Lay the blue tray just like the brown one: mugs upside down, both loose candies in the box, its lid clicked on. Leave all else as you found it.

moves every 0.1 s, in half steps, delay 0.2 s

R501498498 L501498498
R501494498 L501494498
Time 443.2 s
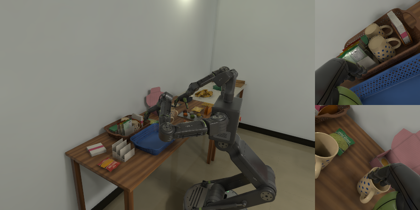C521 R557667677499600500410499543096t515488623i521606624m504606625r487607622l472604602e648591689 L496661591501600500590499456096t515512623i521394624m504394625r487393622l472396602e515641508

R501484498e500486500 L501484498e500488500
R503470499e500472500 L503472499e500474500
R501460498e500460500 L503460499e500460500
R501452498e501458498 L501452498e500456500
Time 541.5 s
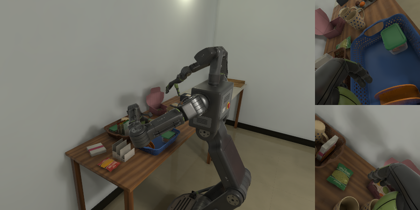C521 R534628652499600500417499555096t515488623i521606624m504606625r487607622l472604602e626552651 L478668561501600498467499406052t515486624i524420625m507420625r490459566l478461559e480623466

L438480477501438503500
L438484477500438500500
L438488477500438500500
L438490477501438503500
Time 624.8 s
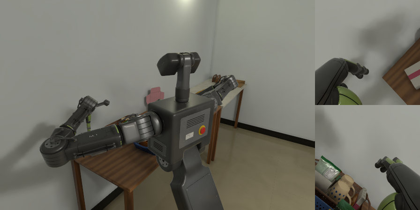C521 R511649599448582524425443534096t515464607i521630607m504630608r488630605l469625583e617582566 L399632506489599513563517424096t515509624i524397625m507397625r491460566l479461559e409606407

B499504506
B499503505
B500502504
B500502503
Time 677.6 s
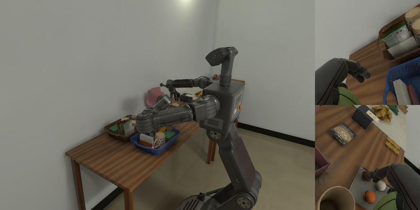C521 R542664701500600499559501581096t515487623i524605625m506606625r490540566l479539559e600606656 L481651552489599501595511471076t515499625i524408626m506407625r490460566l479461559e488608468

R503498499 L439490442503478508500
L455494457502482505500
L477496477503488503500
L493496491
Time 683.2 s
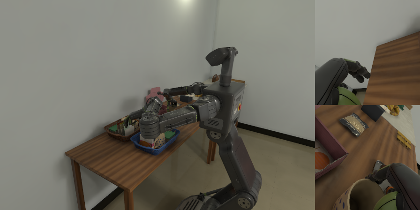C521 R536685704500600500559500581077t515500625i524596627m506589625r490540564l479539557e588617649 L465649537483599502598517492076t515499625i524408626m506407625r490460566l479461559e492607457

Rr500500497l500500498
Rm500484498r500500497l500500498
R503496499 L504496502t500505500i500494500m500495500
R503486499r500501497l500501498 L508484516505498493500t500507500i500493500m500493500
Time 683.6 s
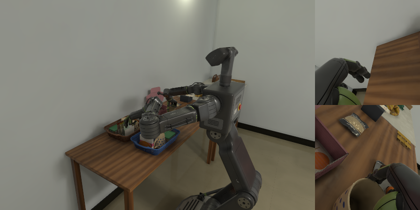C521 R536685704500600500559500581076t515501625i524594627m506589625r490540560l479539555e588617649 L465649537483599502598517492076t515499625i524408626m506407625r490460566l479461559e492607457

R503472499 L512468533513498484500m500494500
R503452499 L513460542525496471500e490482518
R503436497i499497501r500501499l500501499e512466514 L514460545533494462500
R498418484497496507500e528458522 L514458545537492457500
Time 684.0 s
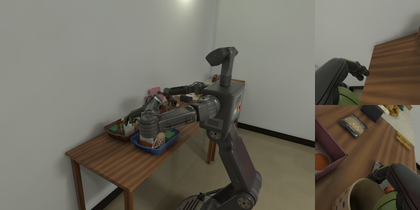C521 R536681704500600500559500581076t516501625i524594627m506589625r490541558l479540552e590615651 L466645543491599508599509494090t515506625i524401626m506401626r490460566l479461559e491605460

R494410467493490517500e546458530 L513460542538492455500
R487416449486484529500r499501499l500501499e563466530 L512460544538492455500
R482426434480478537500 L514462545538492455500
R479432424479476541500 L515462547537492457500
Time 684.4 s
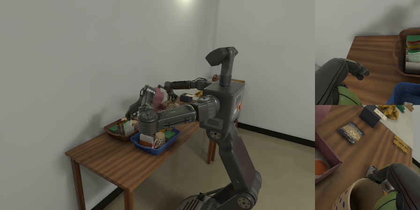C521 R535665699492600497554507584077t516501625i523597627m506589625r490541557l478541552e601606657 L470636553521591535598478499090t515506625i524401626m506401625r490460566l479461559e490603460

R476440421479476541500 L515464547537492457500
R474444418479478539500 L516464546538492455500
R471448414481480540500 L515468543540492456500
R471450414482480538500e537496505 L515472541539492458500
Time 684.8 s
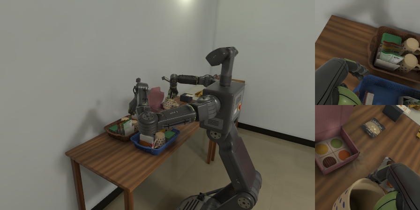C521 R529651683465591479533533588077t515501625i523596627m506589625r490542556l478542551e615604660 L474628565544567559585448495090t515506625i524401626m506401625r490460566l479461559e490606462

R471454414481480535500 L516474539537492457500
R469454413481478535500 L517476537538494455500
R470456412483480536500 L516480535537494457500
R470458412483480536500 L515486532530494465500
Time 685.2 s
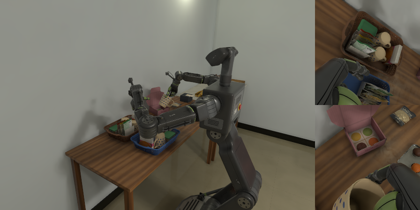C521 R521640664447576462509550586077t515501625i523596627m506589625r490542556l478542551e621605661 L477620575557530577565426481090t515506625i524401626m506401625r490460566l479461559e490612463

R468460411483480536500 L515490528521494474500
R468460411483478536500 L511492515512496486500
R468462411482478538500 L507496505
R468464411479478541500e495522496
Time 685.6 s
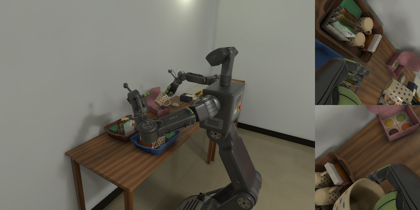C521 R515631647437557447485558580077t515501625i523596627m506589625r490542556l478542551e623607660 L480617581557502582548418469090t515506625i524401626m506401625r490460566l479461559e491616464

R466464410478476543500
R468468415479474545500
R469472422479474545500
R475478435482480538500 L503498499
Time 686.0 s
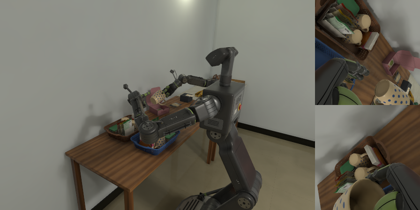C521 R506622625435525428451559564077t515501625i523596627m506589625r490542556l478542551e622614659 L480617582556500583547418468090t515506625i524401626m506401625r490460566l479461559e491617464

R481482451487486527500
R492488473491492516500
hold
R503498499
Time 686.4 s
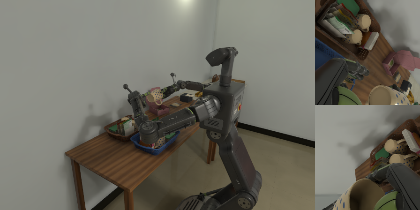C521 R501617613442503418431551551077t515501625i523596627m506589625r490542556l478542551e619621657 L480617582556500583547418468090t515506625i524401626m506401625r490460566l479461559e491617464

hold
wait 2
R501498498
R501500498
hold
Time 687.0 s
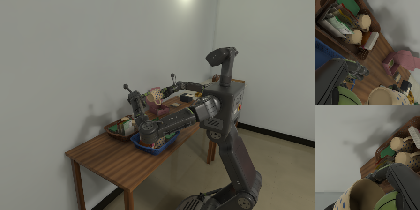C521 R501617612443500418429550549077t515501625i523596627m506589625r490542556l478542551e618622657 L480617582556500583547418468090t515506625i524401626m506401625r490460566l479461559e491617464

hold
hold
L517504516
L530508532499498502500
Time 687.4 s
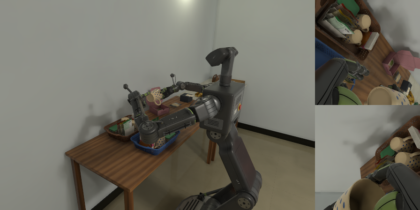C521 R500617612443500418429550549077t515501625i523596627m506589625r490542556l478542551e618622657 L480617582556500583547418468090t515506625i524401626m506401625r490460566l479461559e491617464

L532508537
L531506535
L526504530
L523500529
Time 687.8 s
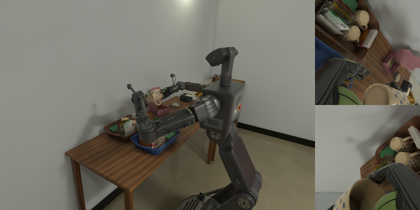C521 R501617612443500418429550549077t515501625i523596627m506589625r490542556l478542551e618622657 L486619589556501583548418468090t515506625i524401626m506401625r490460566l479461559e490619469

L520498526
L519498523
L512498512
hold
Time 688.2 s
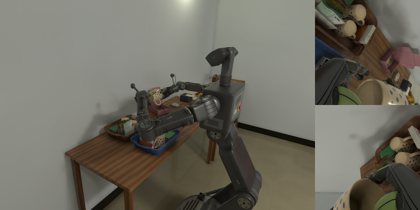C521 R501617612443500418429550549077t515501625i523596627m506589625r490542556l478542551e618622657 L490619595556501583548418468090t515506625i524401626m506401625r490460566l479461559e489619473

hold
L501498498
Lt500496500i500504500m500505500
hold
Lt500496500i500504500
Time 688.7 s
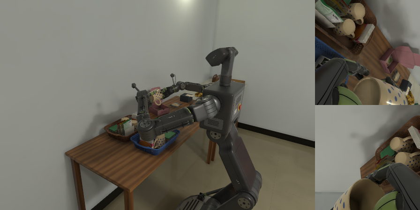C521 R501617612443500418429550549077t515501625i523596627m506589625r490542556l478542551e618622657 L491619596556500583548418468090t515506625i524401626m506401625r490460566l479461559e489619475

Lt500496500i500504500m500505500
Lt500496500i500504500m500505500
Li500504500m500505500
Lt500497500i500504500m500505500
Lt500497500i500504500m500505500
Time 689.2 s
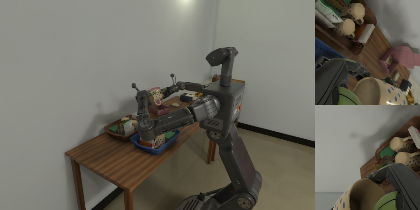C521 R501617612443500418429550549077t515501625i523596627m506589625r490542556l478542551e618622657 L491619596556501583548418468075t515499625i524408626m506409625r490460566l479461559e489619475

Lt500497500i500504500m500505500
Lt500497500i500504500m500505500
Lt500497500i500504500m500500499
Rt501519501i500495501m499485499r500501499 Lt500497500i500504500m500499500
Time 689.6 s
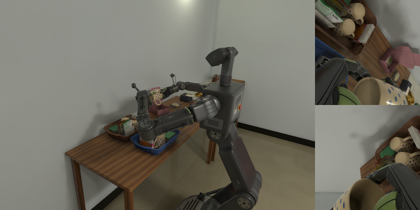C521 R501617612443500418429550549077t515501625i523596627m506589625r490542556l478542551e618622657 L491619596556501583548418468066t515495625i524414626m506415626r490460566l479461559e489619475

Lt500502500i500504500
Lt500494500i500503500m500505500
Lt501485500i500507500m500509499r500500497l500499498
Lt501476498i499509499m500512498l501500497
Lt501478498i499510499
Lt501478498i499511499m500512498r500500497l501499497
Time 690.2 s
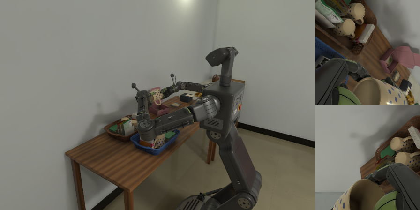C521 R501617612443500418429550549077t515500625i523596627m505589626r490543556l478542551e618622657 L491619596556501583548418468063t515493625i524416626m506416625r491459564l479461558e489619475

Lt501478498l500500498
Lr499500497l500500498
Lr499500497l500500498
Rt501515501i500497501m501489499
Rt500505501i500499500m500496500 Lr500499497l500499498
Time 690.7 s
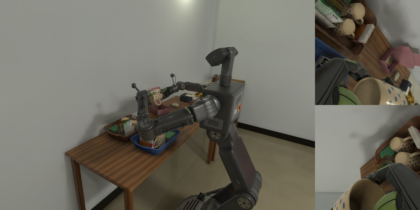C521 R501617612443500418429550549077t515500625i523596627m505589626r490543556l478542551e618622657 L491619596556501583548418468062t515493625i524416625m506416625r490460560l479461554e489619475

Rt500499500i500501500m500501500
Rt500497500i500502500m499503500
Rt500496500m500504500 Lr500499499l500499499
hold
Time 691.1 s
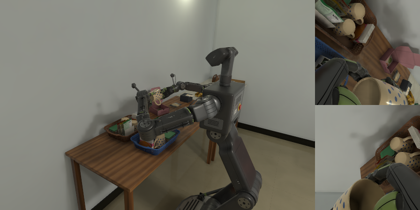C521 R501617612443500418429550549080t515499625i523597627m505591626r490543556l478542551e618622657 L491619596556501583548418468062t515493625i524416625m506416625r490459557l479460552e489619475

hold
Lr500499499l500499499
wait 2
R516498518i500501500 L498496490
R530498538t501502501 L491496481499500502500
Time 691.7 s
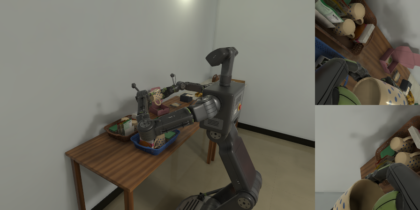C521 R501617612443500418429550549087t514494625i523598627m505594626r490543556l478542551e618622657 L491619596556500583548418468062t515493625i524416625m506416625r490458556l478458551e489620475

R539496551502500501500t501500500i500503499m500505500r500499502l500499501 L488498476495500507500
R542496554504498500500t500498500i500504499m500508500r500499504l500498504 L493500475491504511500e498480488
R548494561522496494500t500497499i500502499m501508499r500498507l501497504 L499502482482508523500
R554488563540492488500t500497499i500502499m501504499l501499505 L505504487471512533500
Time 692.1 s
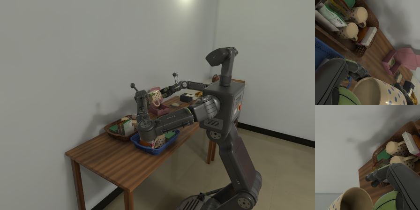C521 R507617620443500418429550550087t515495625i523599626m505596626r490542556l478541551e625620658 L488620592556504583550419470062t515493625i524416625m506416625r490457556l478458551e489619472

R556484558551490487500 L512506492466514540500
R553482550556490484500r500500502l500500502 L517508496465514542500
R551482543559490483500t500499500i500501500r500500502l500500502 L520512498463514541500
R550482540558490485500r500500502 L522514498463514541500
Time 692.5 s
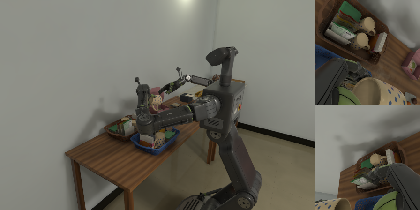C521 R519616635450535421430537561095t515492624i524602625m506602625r490540563l478540557e635611659 L490623589558540571570431482062t515493625i524416625m506416625r490457556l478458551e486610477

R550484540558488485500r500500502 L526516500465514542500
R551484539559488483500r500500502l501500501 L528518501465516542500
R551484534559490483500 L529518503463516541500e495460565
R548484531558490485500l501500501 L529518503463514541500e499460571
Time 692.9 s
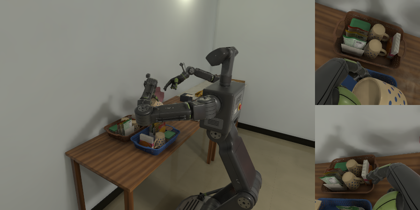C521 R531614644462571441428518567096t515491624i524602625m506602625r490540565l478540558e639604660 L495628589547573550587452489062t515493625i524416625m506416625r490457556l478458551e484602488

R543486527558488485500e506488500 L528520505465514542500e504462575
R540488523559490483500e506478500 L528522505465514542500
R536488517559490483500 L526520504465514542500
R531488513556490484500 L526518504467514538500e520460578
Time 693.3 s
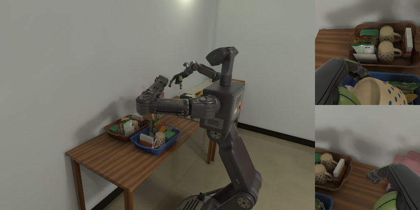C521 R540613652473592470424500565096t515491624i524602625m506602625r490540566l479539559e641600659 L499633589528592527596474489062t515493625i524416625m506416625r490457556l478458551e484596500

R525494508547492487500 L521520502472512532500e522454563
R517494505534494492500 L513516501480508522500e518460544
R508494501519496495500 L507508499491504511500e513478527
hold
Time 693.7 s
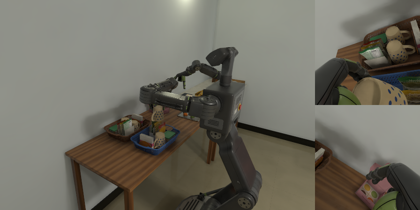C521 R547611657485599508420483557096t515491624i524602625m506602625r490540566l479539559e642597659 L503638590502600502598499483062t515493625i524416625m507416625r490457556l478458551e489585517

L500498496500500500500
hold
L501498498
hold
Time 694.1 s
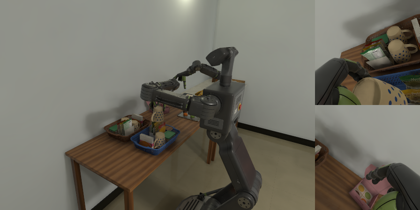C521 R547611657486598511419482556096t515491624i524602625m506602625r490540566l479539559e642597659 L503639589500600500598500482062t515493625i524416625m507416625r490457556l478458551e489584518

L488494497500506500500
R502498496 L462488497498514499500
L443508496498520499500
L439548496498522499500
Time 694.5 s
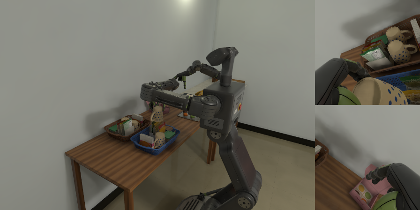C521 R547611657486598510419482556096t515491624i524602625m506602625r490540566l479539559e642597659 L500638590500600499597500477062t515493625i524416625m507416625r490457556l478458551e488584515

L447580497498520499500
L464592498500516500500e492544482
Re502498501 L481586499500510500500
L494572498
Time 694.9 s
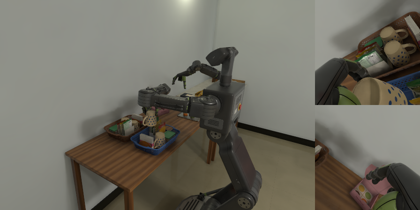C521 R547611657486598510419482556096t515491624i524602625m506602625r490540566l479539559e642597659 L488653589501600498593499464062t515493625i524416625m507416625r490457556l478458551e486592509

L501562498
L503564497
L501562498
L499562497
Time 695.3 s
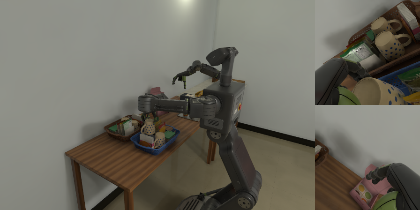C521 R547611657486598510419482556096t515491624i524602625m506602625r490540566l479539559e642597659 L488668590501600497592498462062t515493625i524416625m507416625r490457556l478458551e486600510

L502554496500494500500
L504542500502484501500
L506530500502478501500
L504524500500474500500e512518529
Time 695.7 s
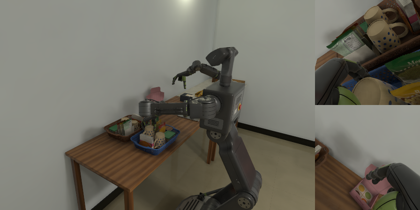C521 R547611657486598510419482556096t515491624i524602625m506602625r490540566l479539559e642597659 L488680590501600498594499467062t515493625i524416625m507416625r490457556l478458551e487608512

L504520500500476500500e511512526
L503516497
L502512496500496500500
hold
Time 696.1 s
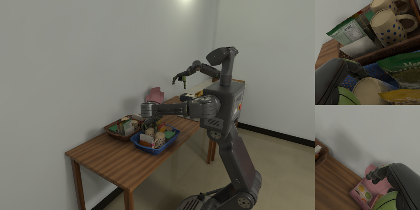C521 R547611657486598510419482556096t515491624i524602625m506602625r490540566l479539559e642596659 L489686590501600498598499481062t515493625i524416625m507416625r490457556l478458551e489611517

hold
hold
Lt502483499i499508500m500509499
Lt501494500i500503500m500503500
Lt500501500i500499500m500499500
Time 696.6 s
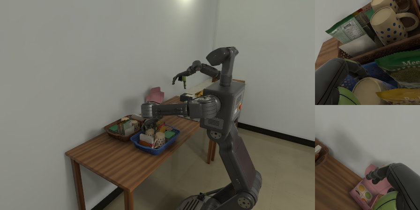C521 R547611657486598510419482556096t515491624i524602625m506602625r490540566l479539559e642596659 L489686590501600498598499482062t515493625i524416625m507416625r490457556l478458551e489612517

Lt500503500i500497500m500497500
Lt500504500i500494500m500494500
Lt500505500i500491500m500492500r500500503l501502504
Lt500503500i500494500m500494500r500501504l500501503
Lt500501500i500498500r500502507l501502506
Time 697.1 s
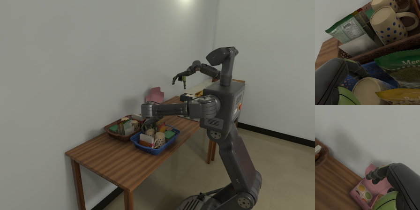C521 R547611657486598510419482556096t515491624i524602625m506602625r490540566l479539559e642596659 L489686590501600498598499482070t515497625i524412625m507412625r490457556l478458551e489612517

Lr500501504
Lt500499500r500500504l500500503
Lr500500502l500500502
Lr500500502l500500502
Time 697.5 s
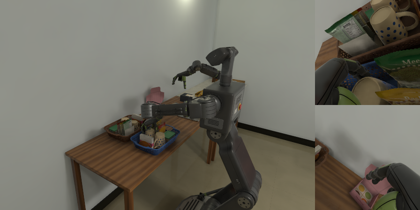C521 R547611657486598510419482556096t515491624i524602625m506602625r490540566l479539559e642596659 L489686590501600498598499482076t515499625i524408625m507407625r490459563l478460557e489612517

Lr500500502
Lr500500502
Lr500501501l500501501
hold
L500498496
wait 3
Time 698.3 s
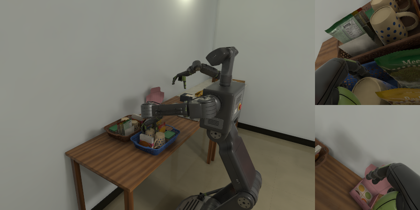C521 R547611657486598510419482556096t515491624i524602625m506602625r490540566l479539559e642596659 L489686590501600498598499482076t515499625i524408625m507407625r490460566l478461560e489612517

L501482498
L501462498
L499446497
L500438496
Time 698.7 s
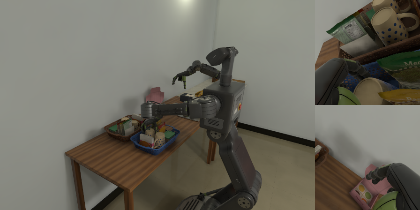C521 R547611657486598510419482556096t515491624i524602625m506602625r490540566l479539559e642596659 L489683590501600498598499482076t515499625i524408625m507407625r490460566l478461560e489610516

L500426489e491456490
L493416480501498503500
L483420458500496504500
L473434435501496507500
